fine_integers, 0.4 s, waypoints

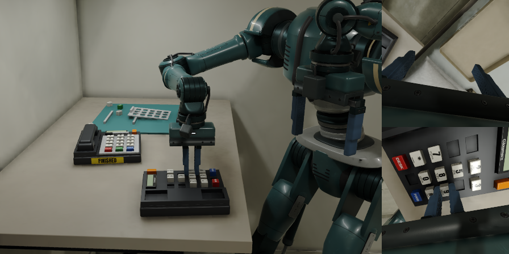R 437 -59 43, 0 0 -100, 88 -47 0, 15. L 398 309 238, 0 0 -100, 0 100 0, 110. Base. Camera 980 801 497, -50 -80 -32, -85 53 1
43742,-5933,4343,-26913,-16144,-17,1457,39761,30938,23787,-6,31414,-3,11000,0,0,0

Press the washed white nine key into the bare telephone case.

43889,-6021,4600,-26897,-16138,-37,2957,39738,30928,23763,-4,31415,0,11000,-1,-3,-1
